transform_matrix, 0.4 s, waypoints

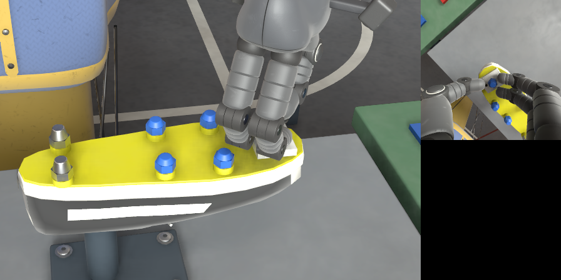R 546 336 177, 0 0 -100, 81 -58 0, 21, tips 0 -22 159, 15 21 160, -15 21 160. Camera 1050 174 568, -77 16 -61, 17 99 4
matrix: 0.585 0.811 -0.002 0.546 0.811 -0.585 -0.002 0.336 -0.003 -0.001 -1.000 0.177; gripper: 0.021; thumb: 0.000 -0.022 0.159; index: 0.015 0.021 0.160; middle: -0.015 0.021 0.160

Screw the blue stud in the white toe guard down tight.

matrix: 0.221 0.975 -0.001 0.545 0.975 -0.221 -0.001 0.335 -0.001 0.000 -1.000 0.178; gripper: 0.009; thumb: 0.000 -0.016 0.159; index: 0.015 0.016 0.160; middle: -0.015 0.016 0.160
